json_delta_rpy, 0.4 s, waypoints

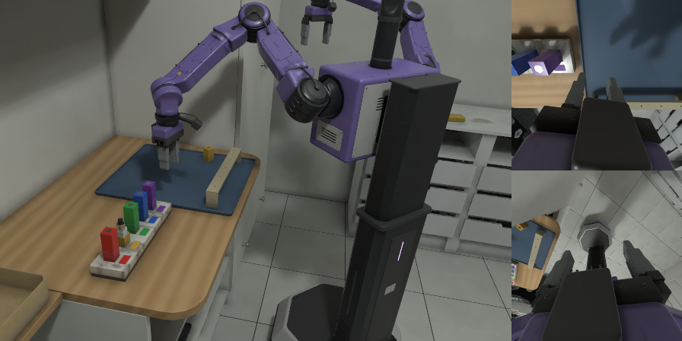R 465 -102 419, 0 0 -100, 0 -100 0, 94. L 291 560 132, 0 0 -100, 58 -81 0, 42. Base. Camera -778 986 704, 73 -51 -46, -54 -84 6

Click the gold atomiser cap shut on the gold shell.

{"right": {"position": {"x": -0.1, "y": -0.1, "z": -0.3}, "rotation": {"roll": 0.1, "pitch": 0.0, "yaw": 0.0}}, "left": {"position": {"x": 107.4, "y": -129.3, "z": -23.0}, "rotation": {"roll": -0.4, "pitch": 0.3, "yaw": -11.4}}}
